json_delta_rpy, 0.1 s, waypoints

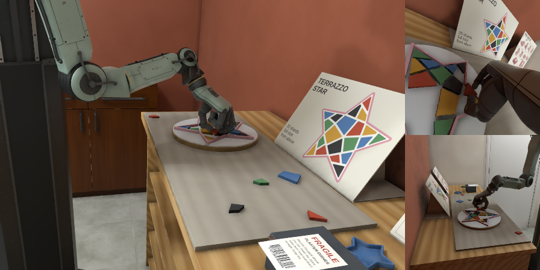R 252 478 50, 0 0 -100, 96 29 0, 9, tips 23 35 129, 24 74 131, 8 54 76, -13 52 67. Base. Camera 854 -368 409, -58 74 -34, 77 63 7

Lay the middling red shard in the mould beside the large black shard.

{"arm": {"position": {"x": 1.3, "y": -1.5, "z": -6.0}, "rotation": {"roll": 0.1, "pitch": 0.2, "yaw": 0.3}, "grip": 0.00, "thumb": {"thumb_x": 0.5, "thumb_y": 4.5, "thumb_z": -2.0}, "index": {"index_x": 0.8, "index_y": -4.7, "index_z": -2.0}, "middle": {"middle_x": 0.0, "middle_y": 0.0, "middle_z": 0.1}, "ring": {"ring_x": 0.0, "ring_y": -1.1, "ring_z": 1.2}}}
